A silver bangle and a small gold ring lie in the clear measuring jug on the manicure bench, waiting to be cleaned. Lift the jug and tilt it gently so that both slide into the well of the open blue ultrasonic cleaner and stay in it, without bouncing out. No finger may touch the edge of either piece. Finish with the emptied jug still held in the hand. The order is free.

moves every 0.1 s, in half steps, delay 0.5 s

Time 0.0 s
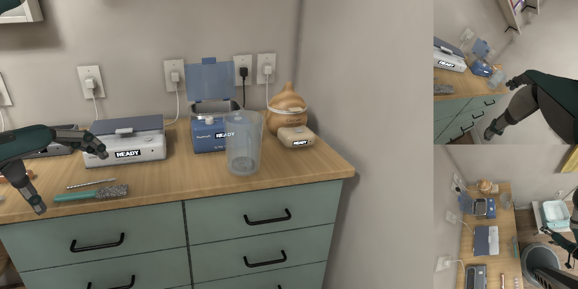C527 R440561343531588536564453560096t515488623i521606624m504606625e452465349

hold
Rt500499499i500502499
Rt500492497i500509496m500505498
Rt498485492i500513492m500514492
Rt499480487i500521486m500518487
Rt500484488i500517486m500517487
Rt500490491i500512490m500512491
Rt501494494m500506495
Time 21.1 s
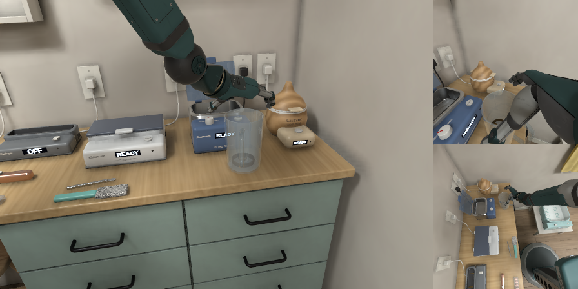C527 R513560418497578562599495510096t516473616i521620616m504621616e445456339

R501500498499500502500
hold
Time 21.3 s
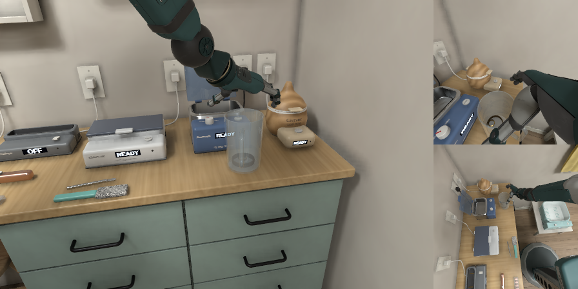C527 R514558416493580559600502508096t515471614i521623613m504624614e444453337

hold
R502506507498498499500t500501501i500499501m500499501
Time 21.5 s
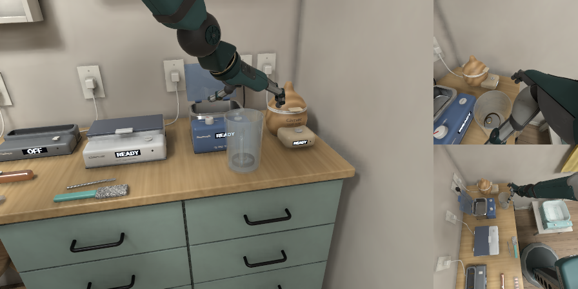C527 R515556413489583555599510505096t515466609i521627609m504628610e444452336

R503514518498496499500t500504503i500495504m500495504
R501530527497492497500i500496502m500499500
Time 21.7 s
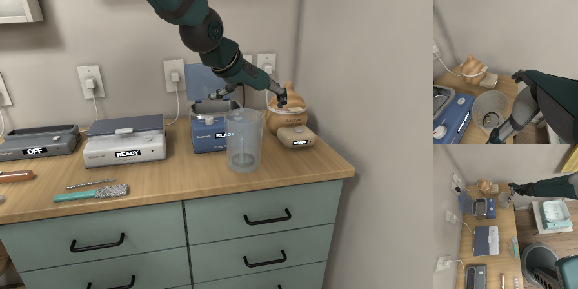C527 R516556413488583555599512503096t515465608i521629609m504629610e444452336

R500542528497490495500t501509506i500493504m500498501
R499544526t500503503i500495504m500496504
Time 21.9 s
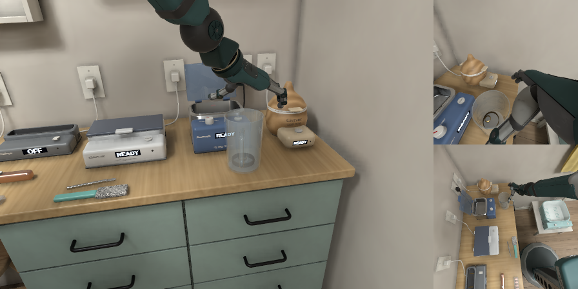C527 R516556413488583555599512504096t515465608i521629609m504629609e444452336

R496540520500496500500t500502502i500497503m500497504
R496534515500498500500i500497503m500496504
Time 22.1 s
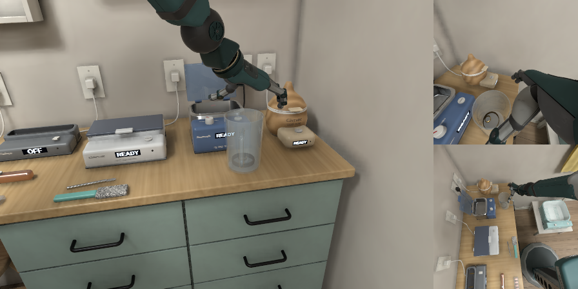C527 R516557414488583554599511505096t515465608i521628609m504628610e445453336

R498530512t500504503i500495504m500495504
R499520507t500505504i500495504m500494504
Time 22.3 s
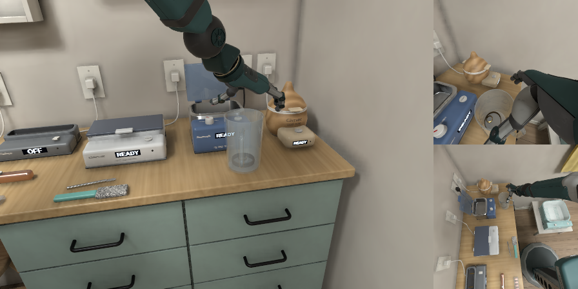C527 R516559416487584553599511507096t515468610i521625611m504626612e446456338

R499512504t500503502m500494504
R499506502i500498501
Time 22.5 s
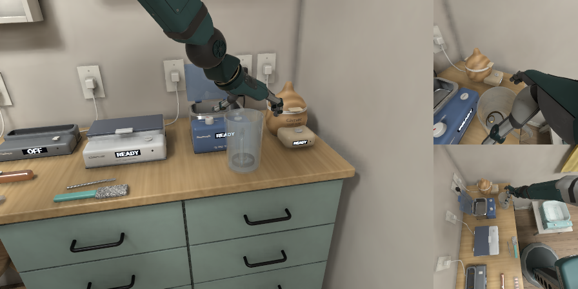C527 R516564419487584552599510509096t515472613i521621614m504625612e447460341

R500502500500500500500t500501500
Rt500503501i500498500
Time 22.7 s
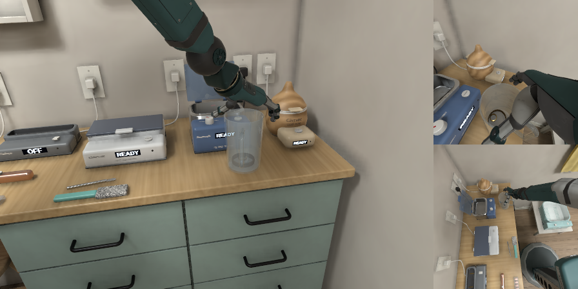C527 R515569421486585552599510511096t515472614i521619616m504622616e448463342

Rt500506502i500492503m500496501
R498500499t500505503i500490506m500489505
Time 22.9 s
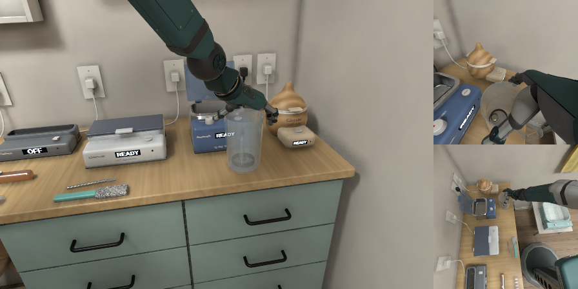C527 R515571422486584552599510511096t515475616i521617618m504619618e448465343

Rt500510506m500489505
Ri500497501m500490503
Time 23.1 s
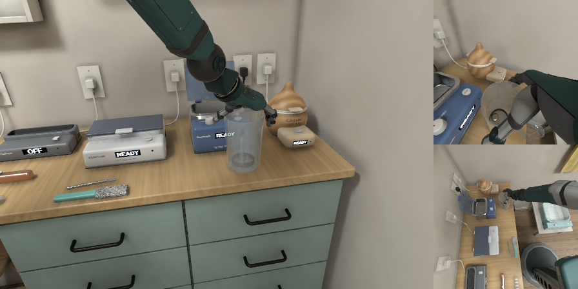C527 R515571422486584552599510511096t515476617i521615619m504615620e448466343

Rt500503502i500504498m500490501
Rt500500499m500488500
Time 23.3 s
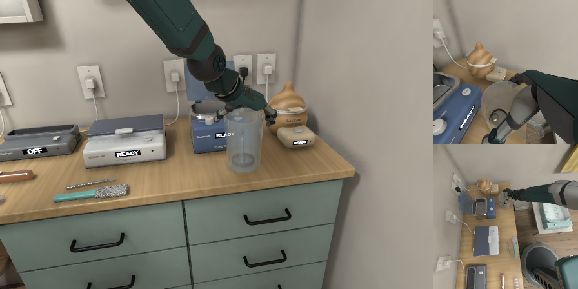C527 R515571422486584552599510511096t515478618i521613619m504615620e448466343

Ri500503498m500488500
Rt500519506i500491503m500498500
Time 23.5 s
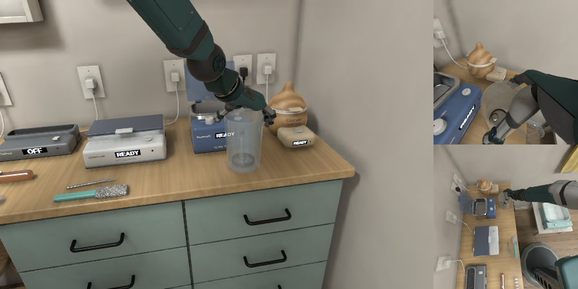C527 R515571422486584552599510511096t515482620i521608623m504608623e448466343

Rt500536510i500482505m500495501
Rt500550508i499475505m500490500
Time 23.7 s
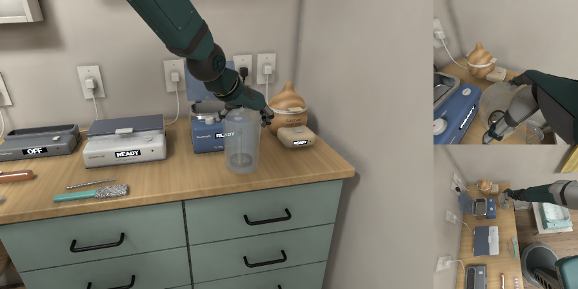C527 R515571422486584552599510511096t515482621i521608623m504602625e448465343

Rt499549507m500488500
Rt498548506i499477504m500487500
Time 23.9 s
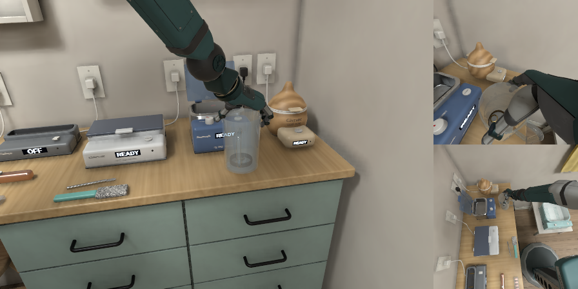C527 R515571422486584552599510511096t515478619i521608623m504598625e448465343

Rt498547505
hold
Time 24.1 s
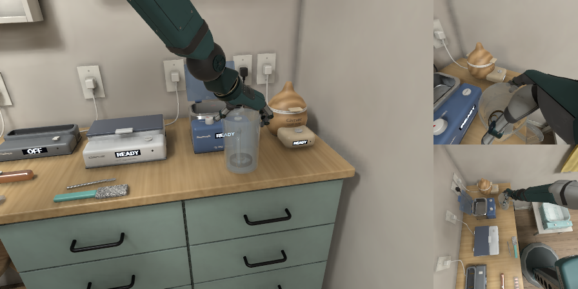C527 R515571422486584552599510511096t516479619i521605624m504598625e448465343

hold
R503506497t499523506i499489503m500494500
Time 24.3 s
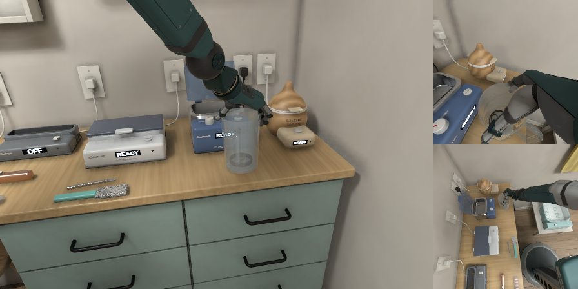C527 R515570422486584552599510511096t517482621i521603625m504597626e448465343

R503504497t501500500i500501500m500501500
R500506497501498496500t500498499i500503499m500502500
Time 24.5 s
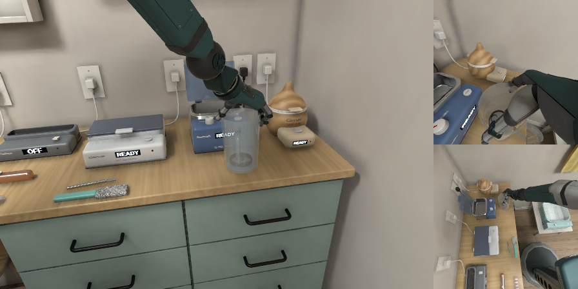C527 R515570422486584552599510511096t516482621i521603625m504596626e448465343

R497506497501496493500t500496498i500505498m500504500
R494506495501494493500t499493495i500513493m500517495
R494506495501496493500t499494495i500511493
R497504497t496498496i500511492m500511496
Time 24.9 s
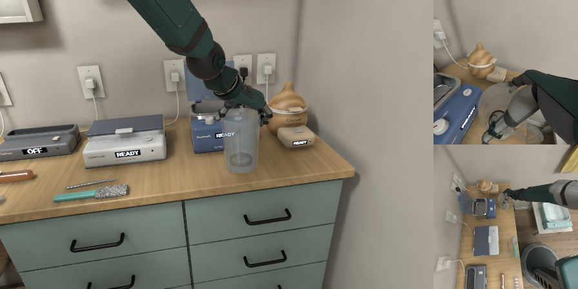C527 R515570422486584552599510511096t516482621i521602625m504596626e448465343

Rt497501499i500504496
R500500500501500498500t498501499i499500500
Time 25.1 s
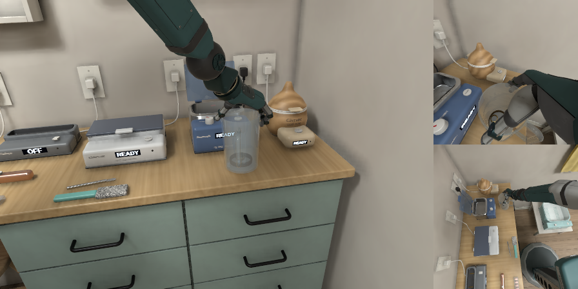C527 R515571422486584552599509511096t517479620i522604625m504598626e448465343

Rt501503501i500490506m500488504
Rt501511507i500489507
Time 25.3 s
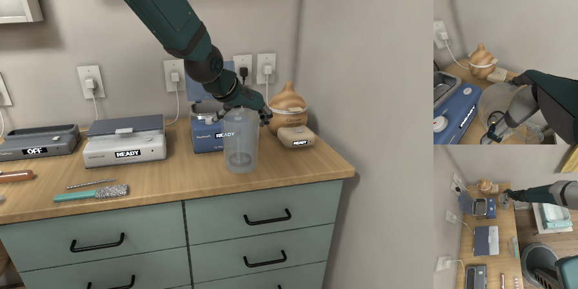C527 R514571422488585552599506513096t517475618i522608623m504604625e448465343

Rt501511507i500488506m500489503
Rt501510506i500488503m500491501
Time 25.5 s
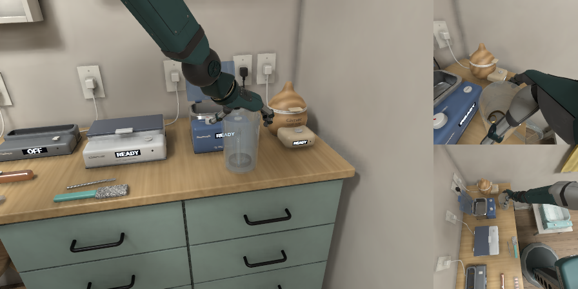C527 R514572421489585552599505514096t516472615i522615619m504614621e448465343

Rt501497498i500499500m500487501
Rt500496497m500492501
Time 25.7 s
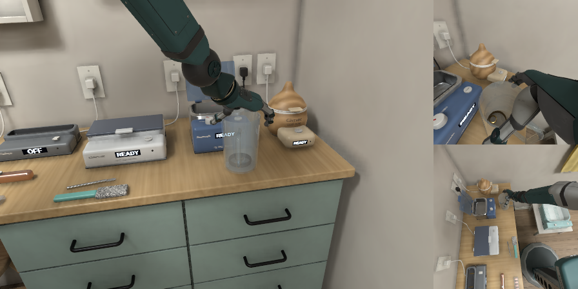C527 R514572421489585552599505514096t514474615i522617617m504614621e448465343

Rt499522507i499495502m500496501
Rt499541510i499483504m500493500
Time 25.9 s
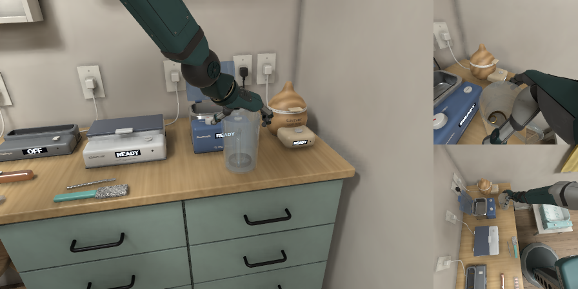C527 R514572421489584552599504514096t514476616i521612621m504608623e448465343

Rt500551508i499475504m500488500
Rt499544505i499474505m501484500
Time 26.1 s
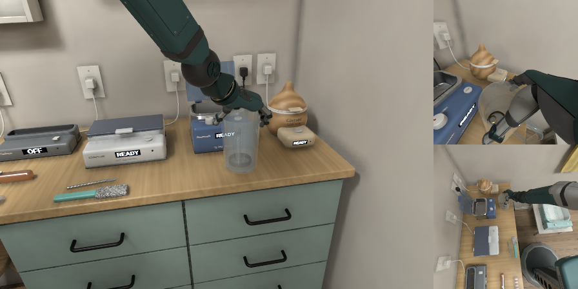C527 R514572421489584553599504514096t515481620i521608623m504602625e448465343

Rt499539503i499474504m501482499
hold
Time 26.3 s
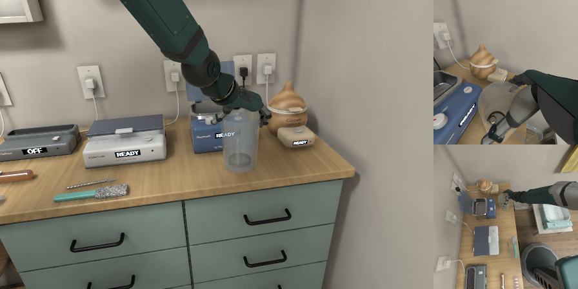C527 R514572421489584553599504514096t516475617i522607623m504598625e448465343

Ri499473504
hold
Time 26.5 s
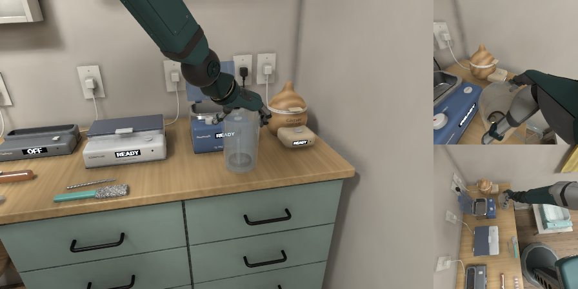C527 R514571421489584553599504514096t516483621i521606624m504601625e448465343

R503504500
R503502500
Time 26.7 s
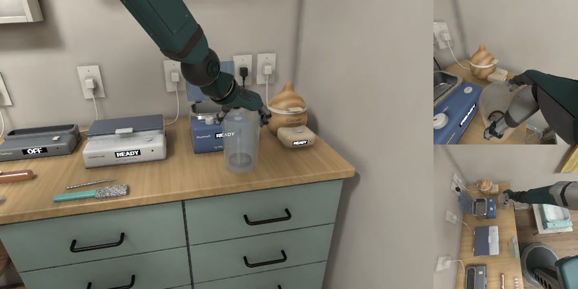C527 R513571421489584553599504514096t515488623i521605624m504601625e448465343

R504498498
R504492498
R504482498
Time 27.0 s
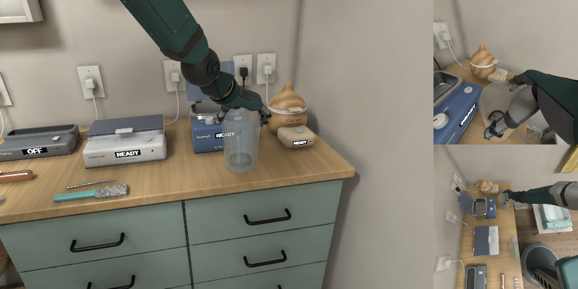C527 R513571421489584552599505514096t515488623i522605624m504601625e448465343

R503478497
R501480498
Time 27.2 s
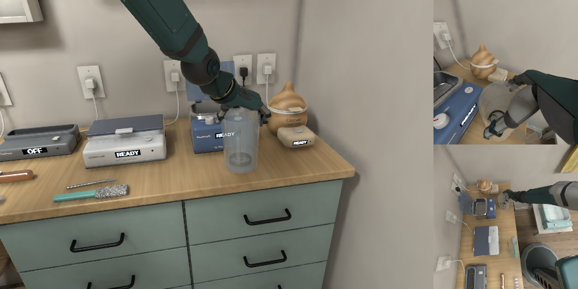C527 R513571422488584552599505514096t516488623i522604624m504601625e448464343

R501484498t500536503m500480500
hold
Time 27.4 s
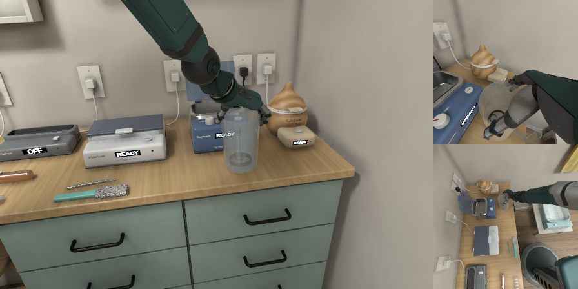C527 R513571422488585552599505514096t515489623i522604624m504601625e447464343

hold
hold
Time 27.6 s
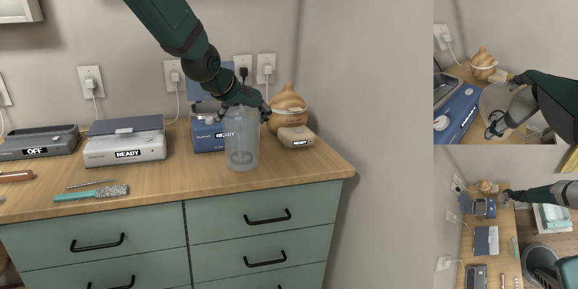C527 R514569422489584552599504514096t515489623i522604624m504601625e447463343

hold
R500488500498498499500
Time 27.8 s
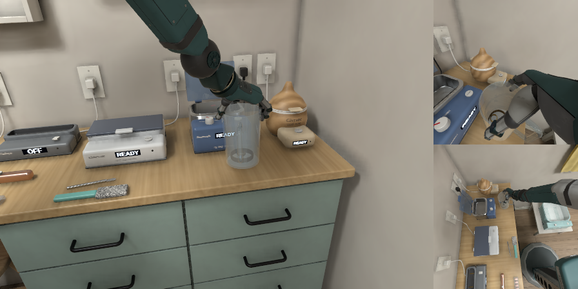C527 R514567422489584553599504514096t515489623i522604624m504601625e447462342

R499476502498496496500
R499458507496490489500
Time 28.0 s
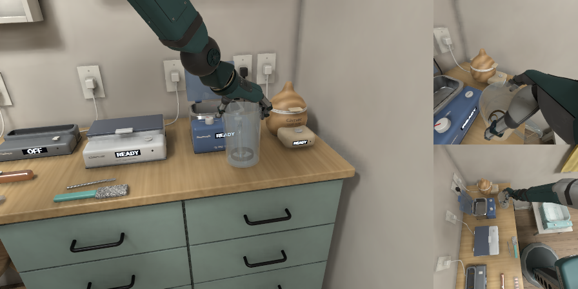C527 R514566421489584553599504514096t515488623i522604624m504601625e447461342

R498444514494482482500
R498440521492478478500
R497442529492476475500
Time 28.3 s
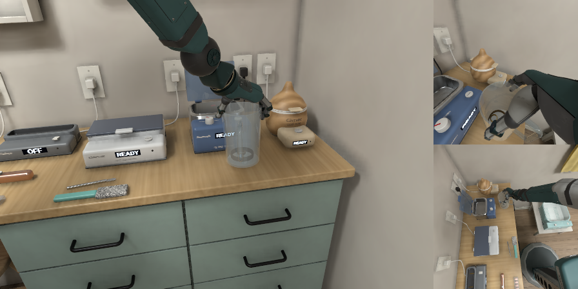C527 R514566422489584552599504514096t515488623i522604624m504601625e447461342

R497448534492474472500
R497452537492474472500
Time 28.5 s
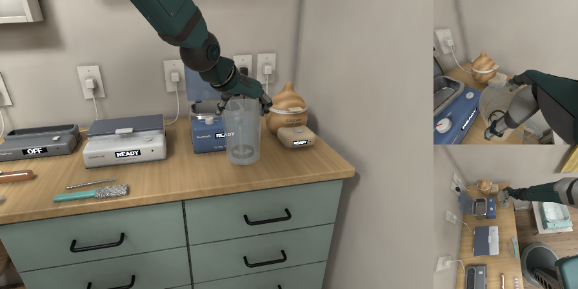C527 R514563422490585551599502516096t515488623i522604624m504601625e446460342

R496460539492476472500
R496464541492476472500
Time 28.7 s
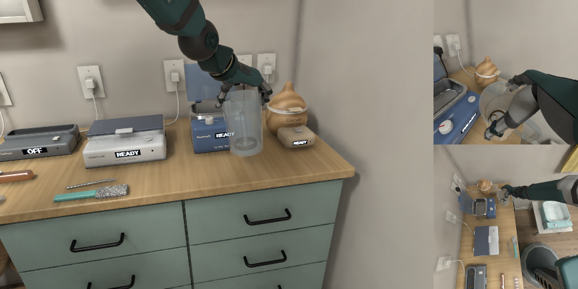C527 R514559423492587549598497522096t515488623i522604624m504601625e444457341

R495468543492476472500t500535503
R495472543492478472500
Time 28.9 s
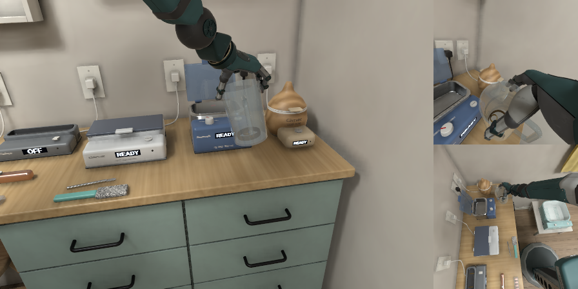C527 R514551427497589546593487533096t515488623i522604624m504601625e443455340

R495478543493478471500
R495482546492478469500
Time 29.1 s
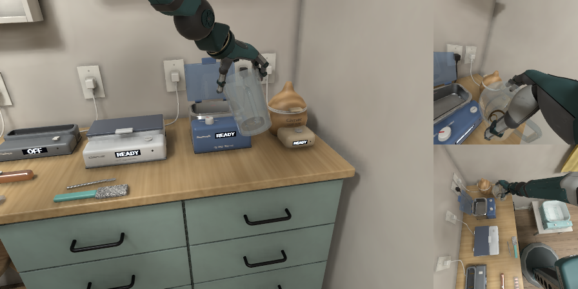C527 R514546431502591542588478542096t515488623i522604624m504601625e441454341

R495486546492478469500
R494492547492480469500
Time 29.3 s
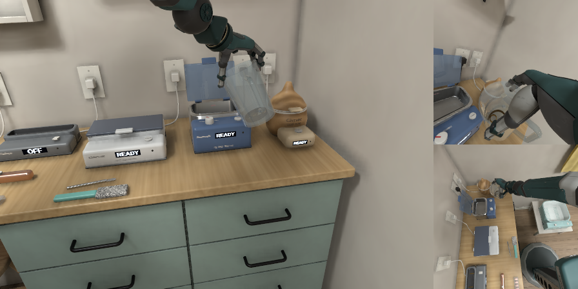C527 R514543435508591540581471551096t515488623i522604624m504601625e440454342

R494496547493480468500
R494500547493480468500
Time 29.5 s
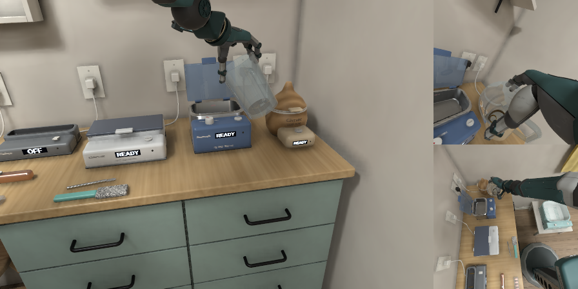C527 R513540440514591538573465558096t515488623i522604624m504601625e440455343

R493506549493482468500
R494510547493482468500
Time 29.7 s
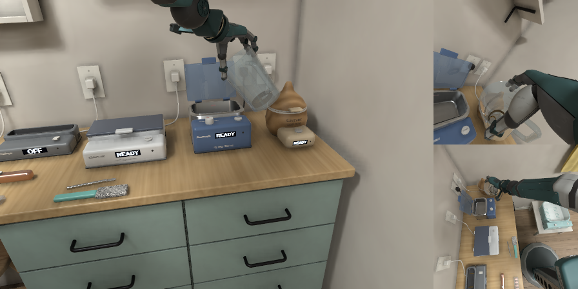C527 R513538445521591537564459565096t515488623i521604624m504601625e439457345

R492516546493482468500
R492520546493484465500t500534504i499474504
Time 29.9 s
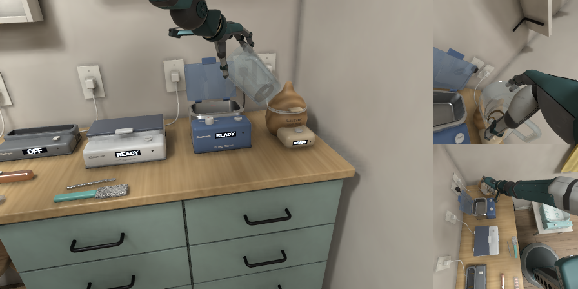C527 R513538450529589536553454571096t515488623i521603624m504601625e439459347

R492528546493484465500
R492532546494486466500
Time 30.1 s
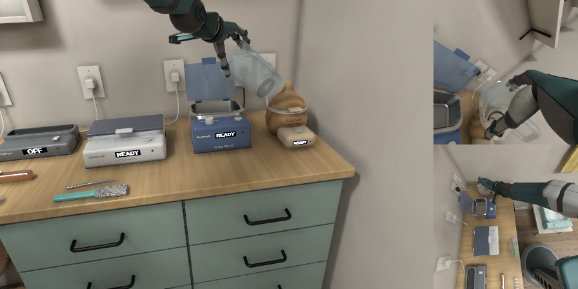C527 R512538454535587536545451575096t515488623i521604624m504601625e439462350

R492536543494486466500
R495536537495488469500
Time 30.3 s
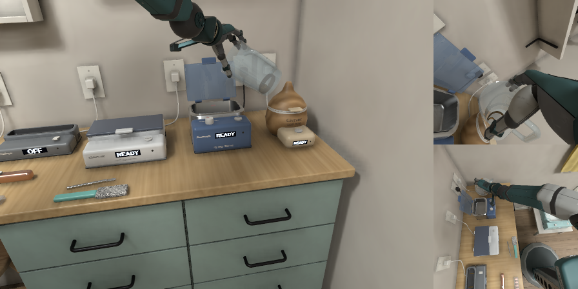C527 R512539460544582536531448580096t515488623i521603624m504601625e438467352

R495532530498492475500i499477503m500483499
R495526522498494480500
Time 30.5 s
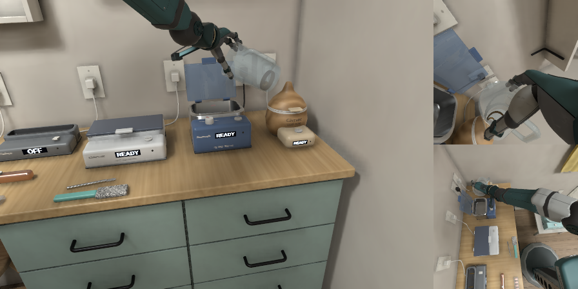C527 R512542465552577537519447583096t515487622i521603624m504601626e438472355

R496518515499496486500
R498510509499498492500
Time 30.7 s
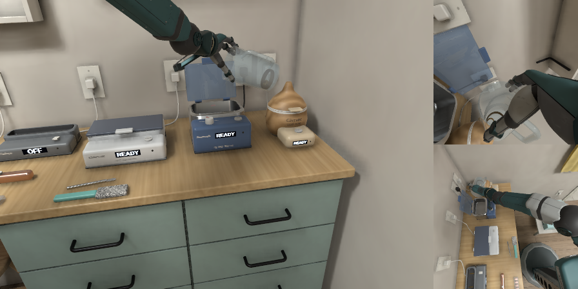C527 R511545471559571538508448585096t515486622i521601625m504600626e438479358

R499504504500498494500
hold
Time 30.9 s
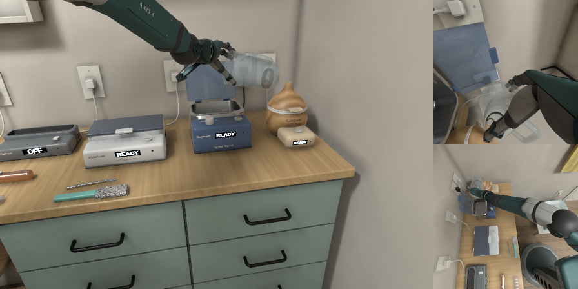C527 R511549474565565539500449586096t515486622i521601625m504599626e438486360

hold
hold
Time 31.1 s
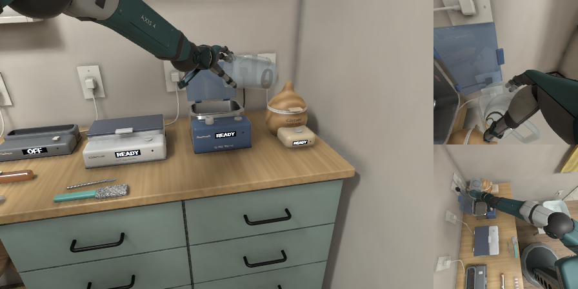C527 R510552477568561540495450586096t515486622i521601625m504599626e438492362

R501498498498500496500
R501498498496498492500
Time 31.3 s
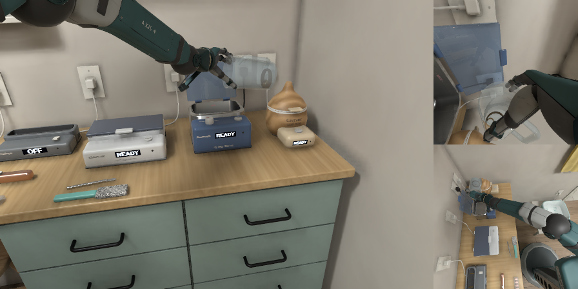C527 R510553478569560540493450587096t515486622i521601625m504599626e438495362

R503504500493498486500
R507512501491496482500
R507520501490496481500
